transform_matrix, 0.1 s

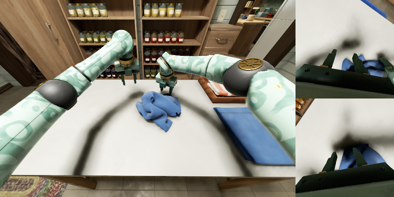R 696 -118 44, 21 -15 -97, -56 -83 0, 51. L 675 102 123, 16 3 -99, 25 -97 1, 51. Base. Head 0 43. Camera 204 0 435, 73 0 -68, 0 -100 0
right matrix: 0.800 -0.562 0.212 0.696 -0.543 -0.827 -0.145 -0.118 0.257 0.001 -0.966 0.044; gripper: 0.051
left matrix: 0.953 0.254 0.163 0.675 0.252 -0.967 0.031 0.102 0.165 0.012 -0.986 0.123; gripper: 0.051
base: 0.000 0.000 0.000
head: -0.001 0.752

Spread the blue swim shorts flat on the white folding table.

right matrix: 0.800 -0.562 0.211 0.696 -0.543 -0.827 -0.145 -0.119 0.256 0.002 -0.967 0.040
